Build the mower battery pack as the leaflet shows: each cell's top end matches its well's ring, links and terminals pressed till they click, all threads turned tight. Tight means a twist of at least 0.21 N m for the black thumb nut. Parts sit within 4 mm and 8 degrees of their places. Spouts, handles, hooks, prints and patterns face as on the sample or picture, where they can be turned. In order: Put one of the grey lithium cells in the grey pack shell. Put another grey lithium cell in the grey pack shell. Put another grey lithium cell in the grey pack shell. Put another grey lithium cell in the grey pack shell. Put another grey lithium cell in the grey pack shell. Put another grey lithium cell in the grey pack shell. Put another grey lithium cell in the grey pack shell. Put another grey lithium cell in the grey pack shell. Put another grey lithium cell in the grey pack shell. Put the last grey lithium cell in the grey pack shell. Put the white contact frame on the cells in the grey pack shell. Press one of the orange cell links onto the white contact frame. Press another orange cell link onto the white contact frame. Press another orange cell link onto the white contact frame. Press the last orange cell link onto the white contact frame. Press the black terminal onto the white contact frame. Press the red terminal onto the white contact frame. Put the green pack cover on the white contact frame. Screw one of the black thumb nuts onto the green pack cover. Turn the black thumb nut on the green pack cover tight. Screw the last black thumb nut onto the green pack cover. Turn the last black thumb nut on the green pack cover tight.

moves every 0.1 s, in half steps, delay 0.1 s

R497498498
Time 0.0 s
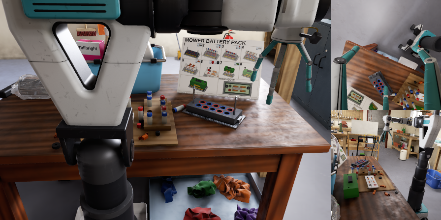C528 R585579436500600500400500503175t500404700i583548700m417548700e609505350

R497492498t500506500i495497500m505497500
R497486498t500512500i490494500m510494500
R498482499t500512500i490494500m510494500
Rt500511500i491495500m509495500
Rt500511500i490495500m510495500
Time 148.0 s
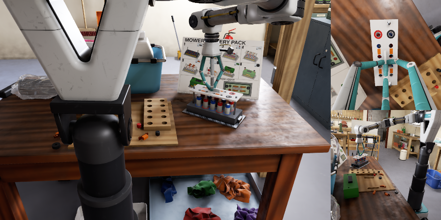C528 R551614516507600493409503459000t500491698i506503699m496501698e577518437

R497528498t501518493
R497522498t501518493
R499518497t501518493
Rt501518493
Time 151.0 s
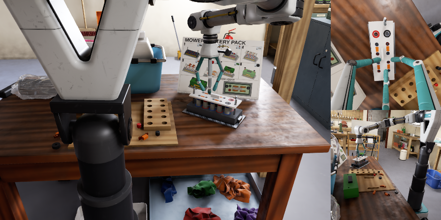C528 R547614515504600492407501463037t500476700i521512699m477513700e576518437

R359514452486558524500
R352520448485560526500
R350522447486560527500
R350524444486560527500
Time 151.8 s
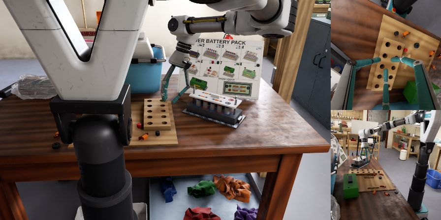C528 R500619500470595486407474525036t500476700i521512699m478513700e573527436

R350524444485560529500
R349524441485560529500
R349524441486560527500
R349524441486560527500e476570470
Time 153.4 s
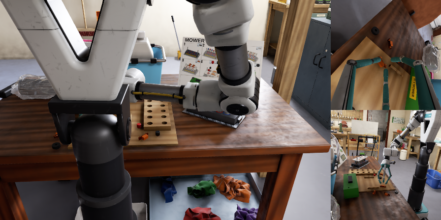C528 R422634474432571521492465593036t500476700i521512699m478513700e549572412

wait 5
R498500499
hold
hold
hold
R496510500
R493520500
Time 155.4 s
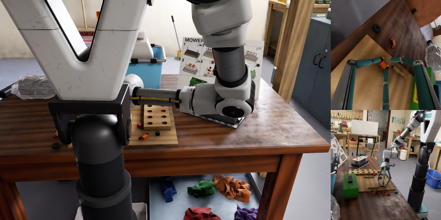C528 R421639474432571521492465593036t500476700i521512699m479513700e546574412

Rt500509500i510506500m508495500
Rt500506499m506495499
Rt500506498m507493497
Rt500505497m506491496
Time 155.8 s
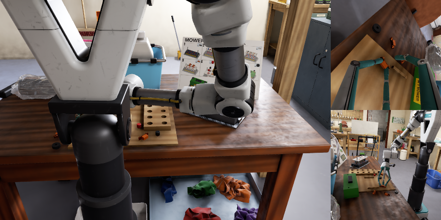C528 R421639474432571521492465593037t500483700i533519699m484511701e546574412

Rm505490496
Rt500504497m505489496
Rm506488496
hold
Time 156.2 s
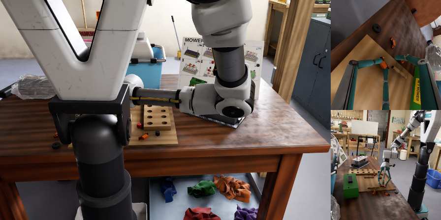C528 R421639474432571521492465593038t500482699i533519699m483509700e546574412

hold
hold
R498482499
R503464499501500498500
R519446504504496493500
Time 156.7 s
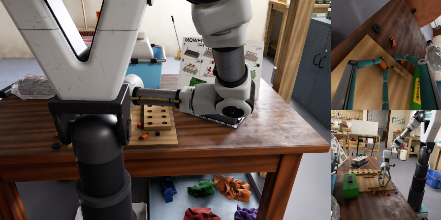C528 R421639474432571521492465593038t500480699i533519699m483508699e546574412

R543438509506490485500
R581444520510482471500e562436553
R614456528515474458500e572418563
R637468532519468448500e572408563
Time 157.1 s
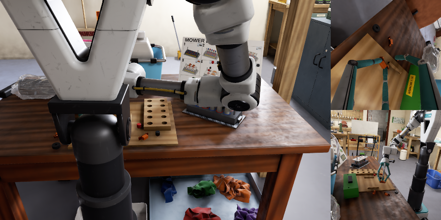C528 R427631476436575520485463592038t500480699i533519699m483507699e551569415

R646474532519466444500e567408556
R649476534519466444500
R649478534517466443500
R649478534517466443500
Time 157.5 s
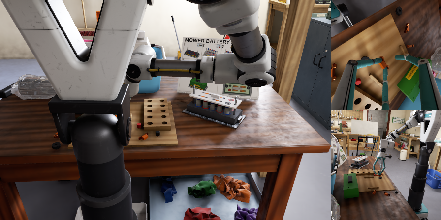C528 R448627480454587519462461584038t500480699i533519699m483507699e563555424

R648478532519466444500
R648478532519466444500
R649480530520466442500e544438508
R648480532520466442500
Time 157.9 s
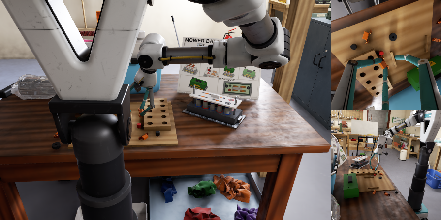C528 R477624487481595524434470568038t500480699i533519699m483507699e571544428

R647482531520466442500
R647482531519468444500
R648484529519468444500
R649484530519468444500e545462475
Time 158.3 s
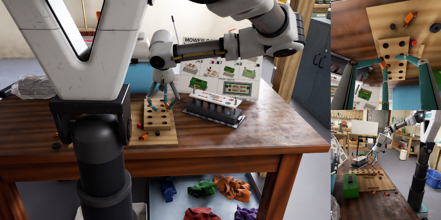C528 R503622493506594533415487551038t500480699i533519699m483507699e577535427

R650486528519466444500e546464469
R650486528520466442500e546466465
R649486527520466442500e545472459
R637490523520468447500e540478459
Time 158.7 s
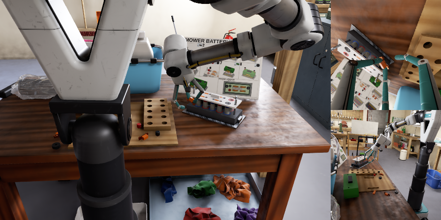C528 R529619499527585546407511534038t500480699i533519699m483507699e585530423

R620494522518470450500
R587504514513480466500
R557512510
R527512505
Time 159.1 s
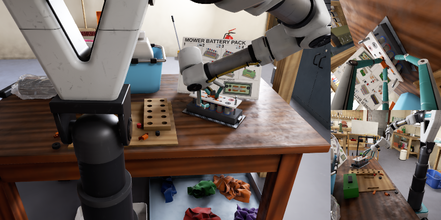C528 R550618504539571559408534521038t500480699i533519699m483507699e590527417

R511508502502498497500
R501502498
hold
hold
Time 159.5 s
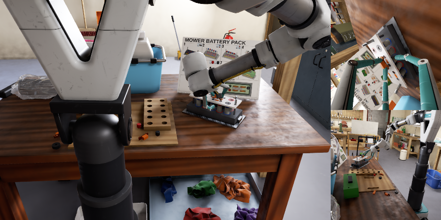C528 R554619505541568561409536520038t500480699i533519699m483507699e591527416

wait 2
R497500498502500497500
R496504500506500494500
R494508499507498492500
R496510500
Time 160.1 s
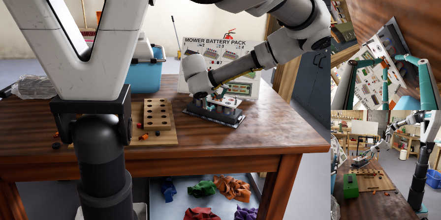C528 R554620505541567562409538520038t500480699i533519699m483507699e590528416

R497510498
R497510498501500498500
R497508498
hold
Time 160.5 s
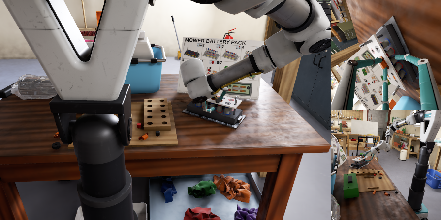C528 R554622505543565563410539520038t500480699i533519699m483507699e589530416

hold
R499500497
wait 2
R499508497
R498516499
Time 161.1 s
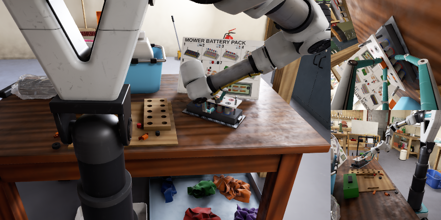C528 R554622505543564563410539520039t500480699i533519699m482507699e589530417

R497522498
R498526499t500504501m504504500
R501526498t500506502m508509501
R501524498t500505502m509509501
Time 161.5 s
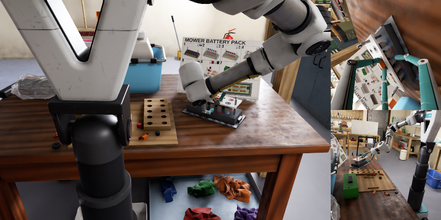C528 R554623505544563564411540521040t500478699i533519699m481505699e588532417

R501518498t500504501m510509501
R501512498m511508500
R503504499m512508499
R503498499
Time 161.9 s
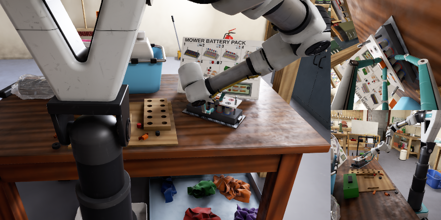C528 R553623505544563564411540521040t500478701i533519699m482506701e588532417

hold
Rm505502497
Rt500503500m505503497
Rm506503497
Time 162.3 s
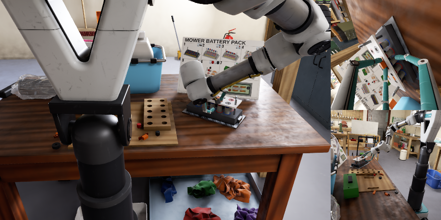C528 R554622505543564564410539521039t500480701i533519699m482509700e589531416

Rm509502497
Rm510500498
Rt500501500m505500499
Rt500500499m499500500
Rt500499500i501501500
Rt500498500i502501500m498502500
Rt500498500i503502500m497502500
